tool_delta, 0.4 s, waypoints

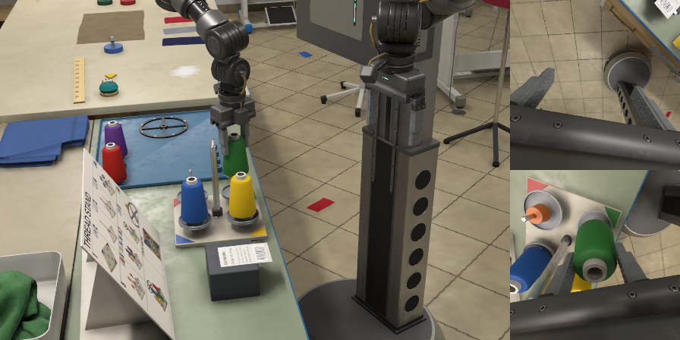R -79 801 1647, 0 100 0, 77 0 64, 55. L 244 572 1234, 0 100 0, -53 0 85, 110. Base. Camera 984, -2 47 88, 100 3 0

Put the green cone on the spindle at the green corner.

R499500543500500500490 L500500500 B500500500
